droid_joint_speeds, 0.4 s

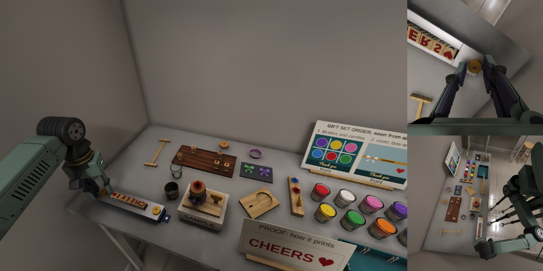R joints -116 92 80 102 86 99 161, 434 457 50, 0 0 -100, -54 84 0, 31. Torso joints 619. Base. Camera 237 28 540, 74 26 -62, 33 -94 0

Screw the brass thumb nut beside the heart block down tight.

[0.00, 0.09, -0.09, -0.01, -0.08, 0.06, -0.05, 0.69, 0.000, 0.000, 0.000, 0.000]
